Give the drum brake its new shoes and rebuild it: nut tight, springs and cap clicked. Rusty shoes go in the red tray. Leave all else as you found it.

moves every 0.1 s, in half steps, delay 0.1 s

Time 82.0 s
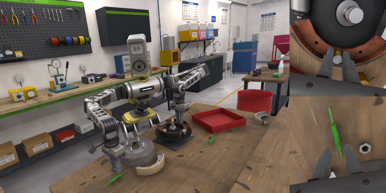C517 R462628409500600500429500570026e423572470 L546622495500600500428500570017e595554546

R566462566 L500494500
R570468570 L500484500
R570472572 L500472500
R572472572 L502458504
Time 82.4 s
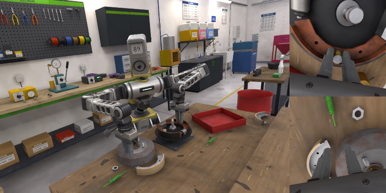C517 R477620424500600500429500570026e422568470 L546621495500600500429500570017e595553546

R572474574e522478497 L513452524
R572478572 L527476547
R572480572 L538504565e538498559
R572480572 L542532575
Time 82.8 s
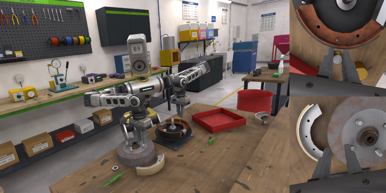C517 R493615441500600500429500570026e427564470 L551615504500600500428500570017e601550555

R572482572 L542548577
R574484572 L542554575
R572484572 L540556573
R570486572 L540556571
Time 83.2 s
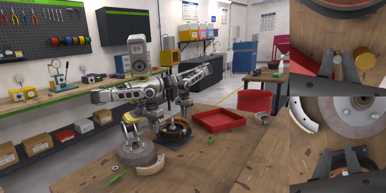C517 R509611457500600500429500570026e438561469 L560627521500600500428500570017e610558571

R564504566e554488502 L536556565e524532567
R554522554 L528554555
R533530533 L517544533
R514528514 L508534512
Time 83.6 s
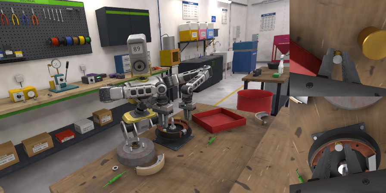C517 R520614468499600500429499570026e448561469 L566638532500600500428500570017e614564583

R504516504 L502524502
L500516498
R500502500 L500508498
hold
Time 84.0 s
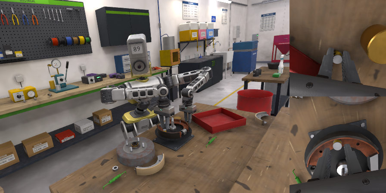C517 R521616469500600500429500570026e449562469 L566641532500600500428500570017e615566582

R500500498
hold
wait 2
R500510500
R500520502
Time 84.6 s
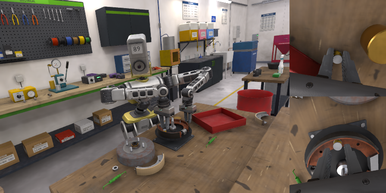C517 R521617469500600500429500570026e449562469 L566641532500600500429500570017e615566582

R500526502
R500524500
R500516498
hold
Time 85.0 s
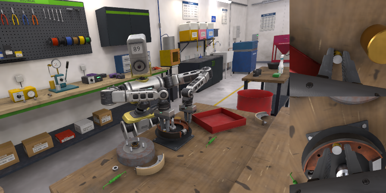C517 R521622469500600500429500570026e449564469 L566641532500600500429500570017e615566582

R500502500
R500500500500498500474
R500500500
hold
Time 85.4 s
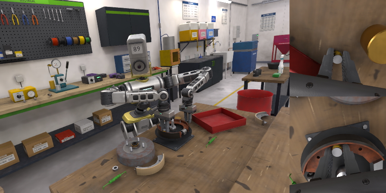C517 R521622469500600500428500569017e449564469 L566641532500600500429500570017e615566582

hold
R500498500
R500492500
R500482500
R500468498
R502456492
R507466464
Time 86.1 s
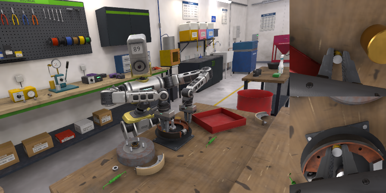C517 R521618469500600500428500569017e449562469 L566641532500600500428500570017e615566582

R512488434
R514510418
R517534414
R514560420
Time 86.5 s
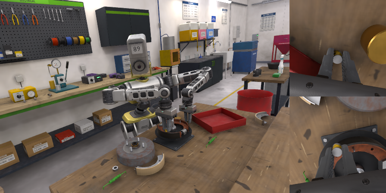C517 R523617455500600501428499569017e454565469 L566641532500600500428500570017e615566582

R512576430
R512580440
R509576450
R507560470
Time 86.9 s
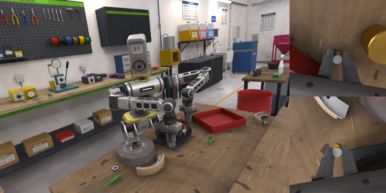C517 R526632440500600501428499569017e462574470 L566641532500600500428500570017e615566582

R502544490
R502528498
R500518500
R500508500
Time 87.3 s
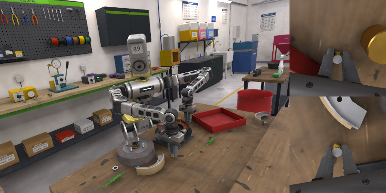C517 R527641438500600500428500569017e463578470 L566641532500600500428500570017e615566582

hold
hold
L500500500
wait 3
R500502500500500500514 L500500500500500500514
hold
hold
